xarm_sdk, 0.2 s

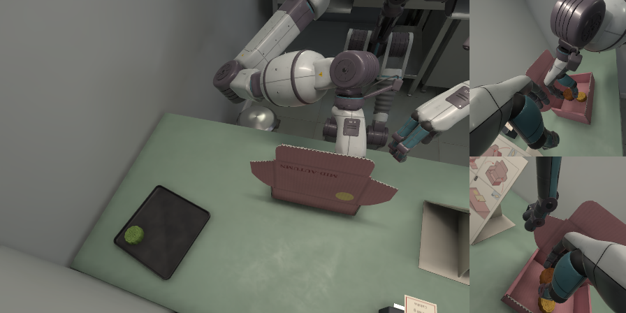R 667 -69 999, -1 0 -100, 99 12 -1, 40, tips 21 23 153, 30 79 154, 5 88 155. L 632 61 1091, 9 -10 -99, -70 70 -14, 70, tips 21 -13 153, 30 -103 154, 6 -103 154. Base. Camera 1103 -133 1654, -49 -30 -82, -33 93 -14
right.set_servo_cartesian([667.3, -69.1, 998.6, -179.6, -0.1, 96.9])
right.set_gripper_position(288)
right.move_thumb(21.0, 23.2, 152.9)
right.move_index(29.6, 79.3, 154.1)
right.move_middle(5.4, 88.5, 154.9)
left.set_servo_cartesian([631.8, 60.7, 1091.1, -172.2, -0.1, -135.1])
left.set_gripper_position(500)
left.move_thumb(21.3, -12.9, 153.1)
left.move_index(30.2, -103.2, 154.3)
left.move_middle(6.0, -103.3, 154.1)
base.move(0.0, 0.0, 0.0)

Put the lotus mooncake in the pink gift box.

right.set_servo_cartesian([664.5, -67.6, 983.6, -179.6, -0.1, 96.9])
right.set_gripper_position(181)
right.move_thumb(20.6, 32.9, 151.2)
right.move_index(29.3, 75.9, 153.1)
right.move_middle(5.8, 83.2, 153.5)
left.set_servo_cartesian([631.7, 60.5, 1091.2, -172.2, -0.1, -135.1])
left.set_gripper_position(501)
left.move_thumb(21.4, -13.2, 153.1)
left.move_index(30.1, -103.4, 154.3)
left.move_middle(6.0, -103.5, 154.1)
base.move(0.2, 0.0, 0.0)
